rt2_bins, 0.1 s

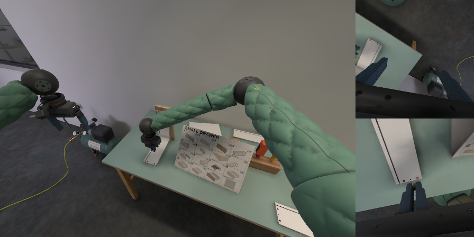R 655 158 146, 4 -2 -100, -36 -93 1, 6. L 562 468 423, 0 0 -100, 0 100 0, 110. Base. Camera 150 7 803, 78 -1 -62, 0 -100 0

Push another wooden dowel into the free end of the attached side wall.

0 126 140 115 127 126 128 254 128 128 128 128 128 128 0 128 128 128
